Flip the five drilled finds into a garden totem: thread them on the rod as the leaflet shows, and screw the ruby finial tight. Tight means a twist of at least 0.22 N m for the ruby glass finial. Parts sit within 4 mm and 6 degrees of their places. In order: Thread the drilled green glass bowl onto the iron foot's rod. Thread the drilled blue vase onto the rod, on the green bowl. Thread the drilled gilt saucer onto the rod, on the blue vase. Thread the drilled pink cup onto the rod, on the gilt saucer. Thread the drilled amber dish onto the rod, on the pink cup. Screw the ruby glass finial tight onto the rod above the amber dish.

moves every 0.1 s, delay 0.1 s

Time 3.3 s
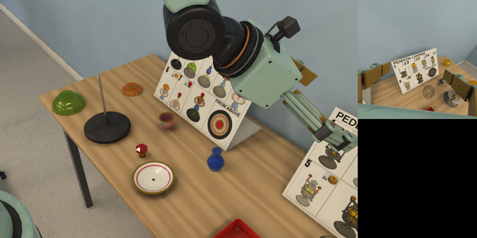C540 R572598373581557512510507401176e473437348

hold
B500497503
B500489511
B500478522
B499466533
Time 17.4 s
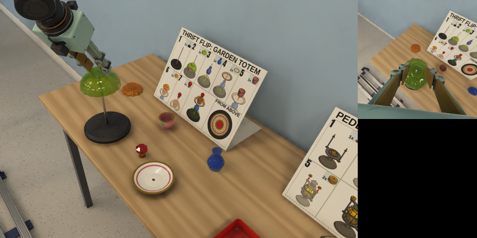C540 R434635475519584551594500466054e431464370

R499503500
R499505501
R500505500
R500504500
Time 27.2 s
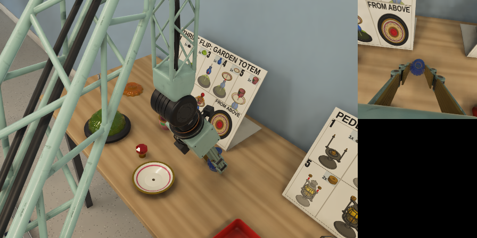C540 R528694428537588528561500421054e494501396

R481481509
R473474513500499500500
R467468516500498500500
R464466518500497500500
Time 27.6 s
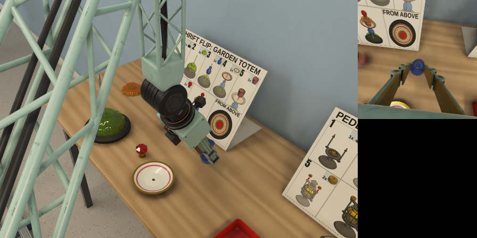C540 R520686432537588529561500421054e485494394

R463466519499496500500
R463466519499496500500
R463465519500496501500
R463466519500495501500
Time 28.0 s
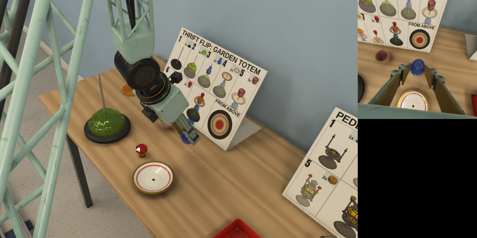C540 R504671440536588530565499424054e470481388

R462466519500494501500
R463466519500494501500
R463466519500494501500
R463466519501494501500
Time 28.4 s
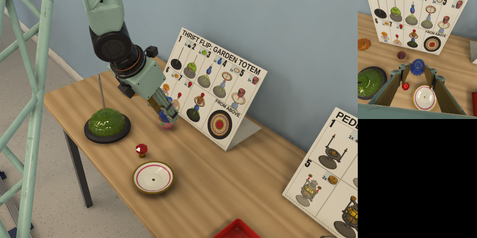C540 R487656448533588533571499430054e457471379

R461468520501495500500
R460470521500495500500
R458474521500495500500
R457477522501495501500
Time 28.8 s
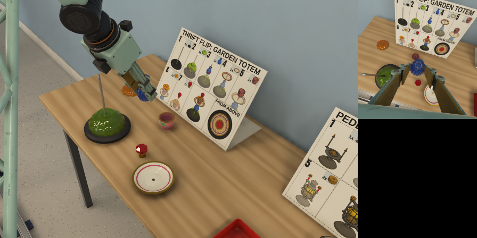C540 R470642456531588535576499435054e447463371

R456481524501495501500
R455486523500495501500
R457492522501496500500
R461496519
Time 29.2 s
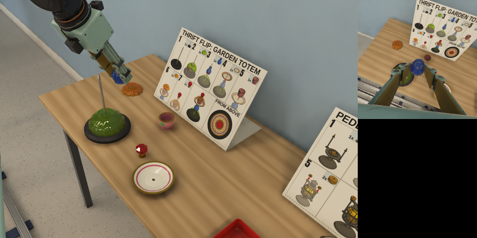C540 R450634465528589537581499441054e437461368

R468499516
R476502513501499501500
R485503509
R491501505501499501500
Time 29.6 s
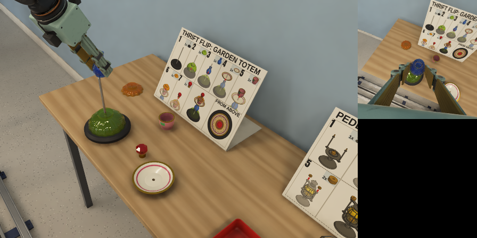C540 R435633472528588538581499442054e428465371

hold
R499500500
R500500500
hold
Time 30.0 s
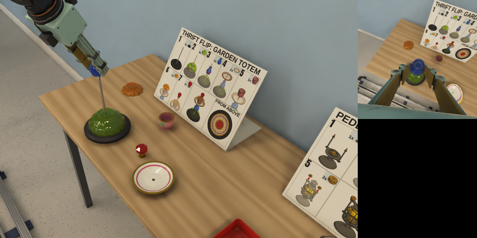C540 R433634474527588539582500443054e427466371

hold
R499502500
R499504500
R499505500
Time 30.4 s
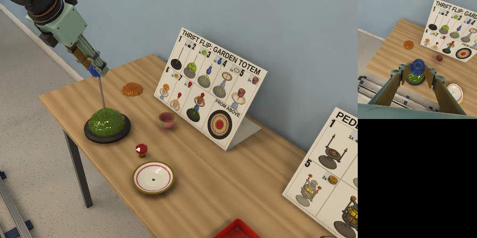C540 R433634474527588538582500443054e427466371

R500505500
R500506500
R500505500
R500503499
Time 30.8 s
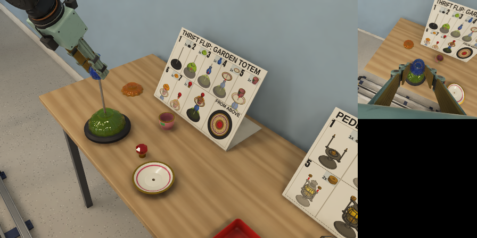C540 R433637474527588538582500443054e427467373

hold
R500500500
hold
hold
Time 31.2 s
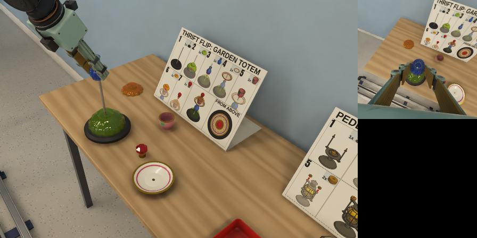C540 R433637474527588539582500443054e426468373

R500503500
R500507500
R500513500
R500519500
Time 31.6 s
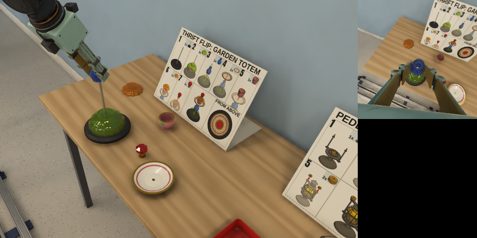C540 R433639474527588538582500443054e426469374

R500526500
R500531500
R500533500
R500533500
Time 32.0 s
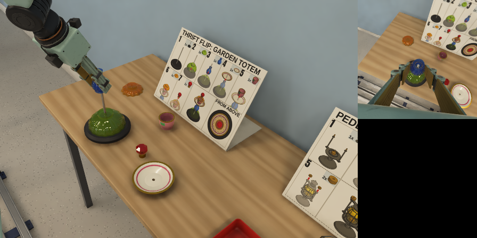C540 R433652474527588538582499442054e425475380

R500532500
R500530500
R500527499
R500523500
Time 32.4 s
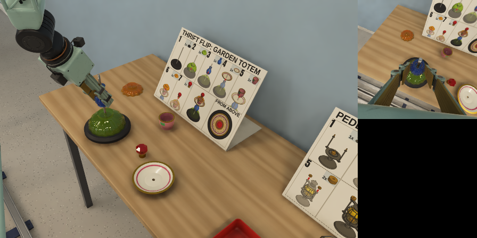C540 R433666474527588538582500442054e423485388

R500518500
R500513500
R500509499
R500506500
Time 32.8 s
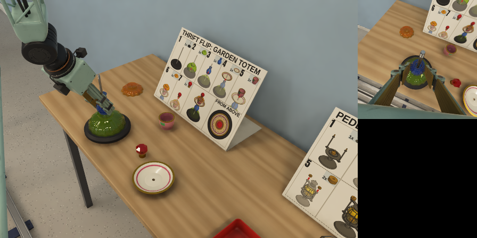C540 R433673474527588538582500442054e422491392

hold
hold
hold
R500501500500500500526
hold
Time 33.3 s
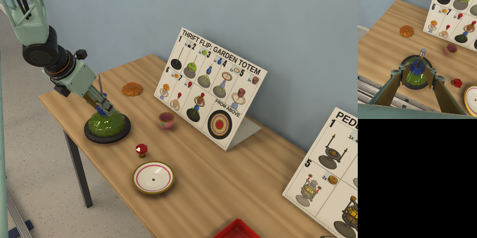C540 R433674474527588539582500443054e422492393

hold
hold
hold
hold
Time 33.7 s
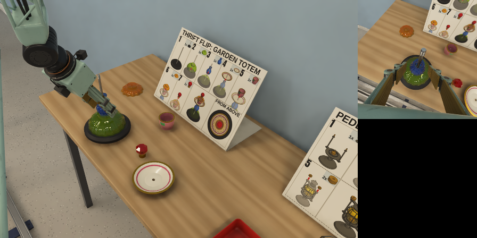C540 R433674474527588539582500443080e422493393

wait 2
R496498494
R492497487500500500503
R487495476
R487496464500500500514
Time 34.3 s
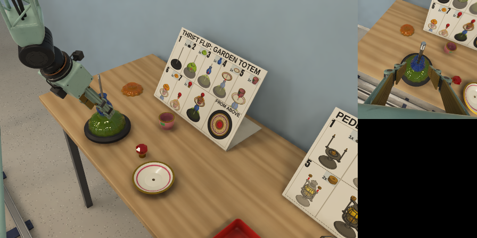C540 R430673470527588539582500443080e420491392

R493497454
R505499451499501500516
R522504455498502501500
R535508461497502501521
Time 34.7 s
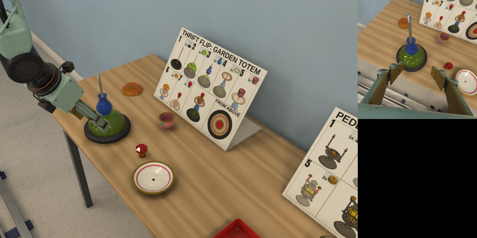C540 R430672450527588540582501443107e416485386

R545511468497502500500
R548512473498502500522
R548513475498502500500
R548513474498502500519
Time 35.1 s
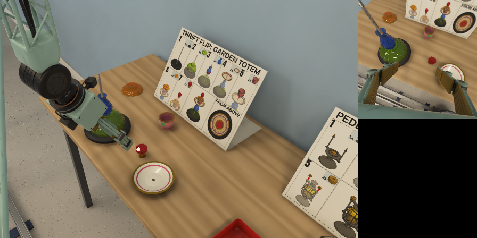C540 R449677437526589538581501441138e428484388

R546512472498502500500
R544512471498502499511
R538512471499502499500
R532512472
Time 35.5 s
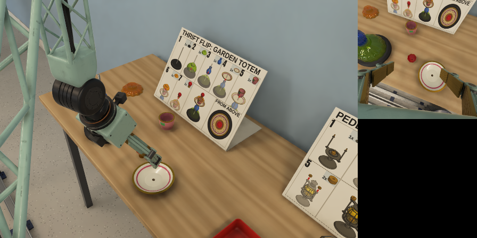C540 R468682425526590536580501440159e445487393

R525509476499501499500
R519507481
R512505487
R507504491
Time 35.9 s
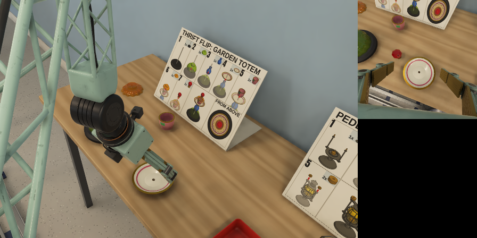C540 R479686416526590535579501439159e456492396

hold
R501500499
hold
hold
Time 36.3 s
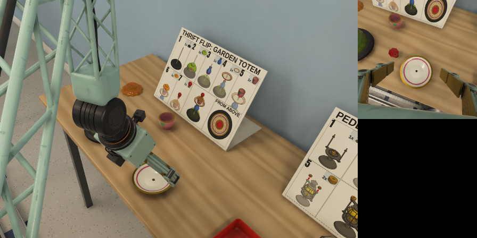C540 R480686414527590535579500439159e458493397

hold
hold
hold
R500504500
R501509500500500500496
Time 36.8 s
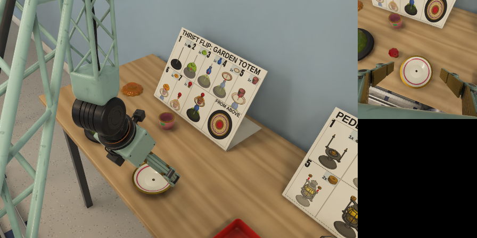C540 R480686414527590535579500439159e457493397

R501514500
R500517499
R499517500
R500513500
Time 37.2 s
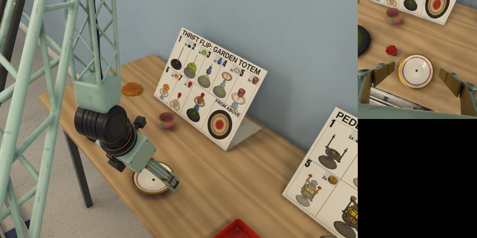C540 R480693414527590535579500439155e458499401

R500508500
R500505500
hold
hold
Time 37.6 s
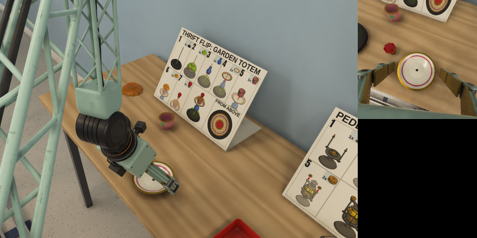C540 R480696414527590535579500439155e457504404

hold
R500500500500500500460
R500500500500500500460
R500500500500500500460
R500500500500500500460
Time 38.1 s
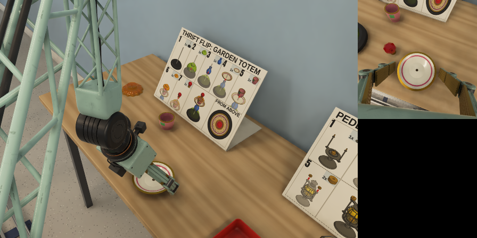C540 R480696414527590535579500439144e458504404

R500500500500500500460
R500500500500500500490
R500500500500500500490
R500500500500500500490
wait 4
R498494503
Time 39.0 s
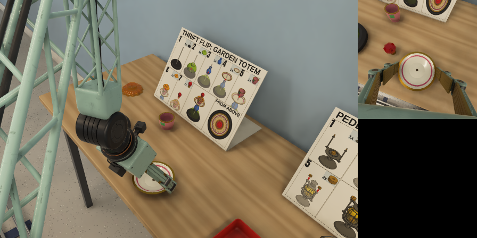C540 R480696414527590535579500439128e457504404

R495487507
R491475512
R487464518
R483457521
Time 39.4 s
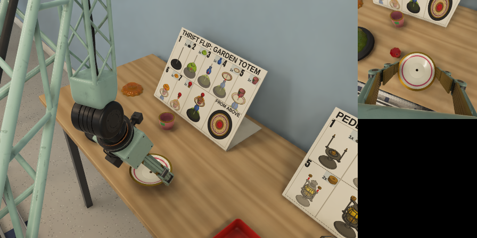C540 R477689418527590535579500439128e455497400

R482455524
R481455527500499500500
R480455527500498500500
R480457528
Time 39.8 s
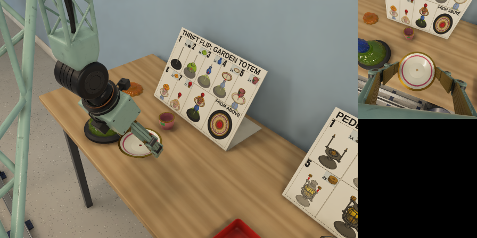C540 R469669429527590534579499439128e448478386

R480460529501499500500
R481464528501499500500
R481468526501498500500
R481470526
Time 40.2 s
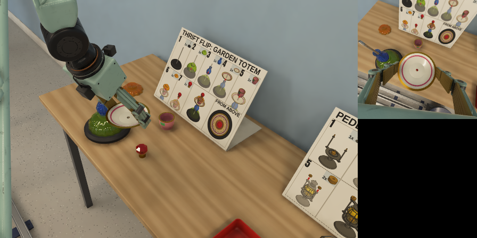C540 R460652440527590534580499440128e442466374

R480472528
R480474529501499500500
R477476534
R473478538
